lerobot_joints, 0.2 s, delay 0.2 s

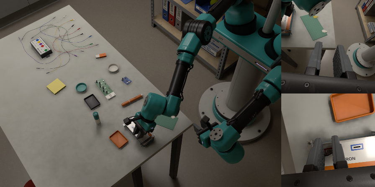R joints -17 81 44 -47 38 48, 918 12 52, 52 -1 -86, -3 -100 0, 17. L joints 7 58 53 40 88 67, 741 210 182, -16 -87 -46, -99 17 2, 24. Camera 1270 551 1280, -34 -47 -82, -77 64 -5
{"right_j1.pos": -17.3, "right_j2.pos": 81.4, "right_j3.pos": 44.2, "right_j4.pos": -47.0, "right_j5.pos": 37.7, "right_j6.pos": 47.5, "right_grip.pos": 18, "left_j1.pos": 7.1, "left_j2.pos": 58.1, "left_j3.pos": 53.1, "left_j4.pos": 39.8, "left_j5.pos": 87.6, "left_j6.pos": 67.4, "left_grip.pos": 25}

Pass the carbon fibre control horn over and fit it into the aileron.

{"right_j1.pos": -17.2, "right_j2.pos": 81.5, "right_j3.pos": 44.2, "right_j4.pos": -47.1, "right_j5.pos": 37.6, "right_j6.pos": 47.6, "right_grip.pos": 0, "left_j1.pos": 7.1, "left_j2.pos": 58.1, "left_j3.pos": 53.1, "left_j4.pos": 39.8, "left_j5.pos": 87.6, "left_j6.pos": 67.4, "left_grip.pos": 25}
